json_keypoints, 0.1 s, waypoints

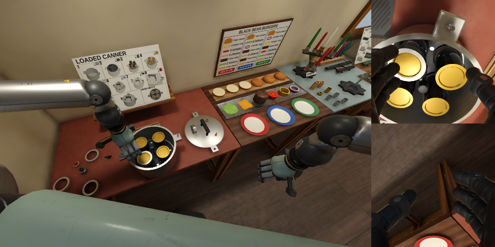R 354 -296 1009, 1 1 -100, 6 100 1, 45, tips 0 -30 145, 23 32 147, 0 32 147, -23 33 147. L 390 312 1001, -1 0 -100, 71 71 -1, 84, tips 0 52 145, 23 -50 147, 0 -50 147, -23 -50 147. Base. Camera 128 12 1592, 59 10 -80, 16 -99 0
{"right": {"points": [353.1, -296.5, 1129.0, 352.5, -328.5, 1008.8, 356.3, -263.3, 1009.2], "thumb": [0.0, -30.5, 145.3], "index": [23.0, 32.5, 146.9], "middle": [0.0, 32.5, 147.0], "ring": [-23.0, 32.5, 146.7]}, "left": {"points": [391.6, 312.3, 1121.1, 427.3, 348.7, 1000.6, 353.3, 275.1, 1001.6], "thumb": [0.0, 51.7, 144.9], "index": [23.0, -50.1, 146.9], "middle": [0.0, -50.3, 146.8], "ring": [-23.0, -50.5, 146.6]}, "base": [0.0, 0.0, 0.000]}

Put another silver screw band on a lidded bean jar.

{"right": {"points": [352.7, -297.3, 1129.2, 352.2, -329.0, 1009.0, 355.9, -264.3, 1009.4], "thumb": [0.0, -30.5, 145.2], "index": [23.0, 32.7, 147.1], "middle": [0.0, 32.2, 146.2], "ring": [-23.0, 33.2, 147.0]}, "left": {"points": [393.6, 322.2, 1122.1, 406.9, 371.6, 1001.6, 378.2, 270.7, 1002.7], "thumb": [0.0, 51.9, 145.4], "index": [23.0, -50.3, 147.0], "middle": [0.0, -50.7, 146.8], "ring": [-23.0, -49.9, 146.8]}, "base": [-0.1, -0.5, 0.000]}
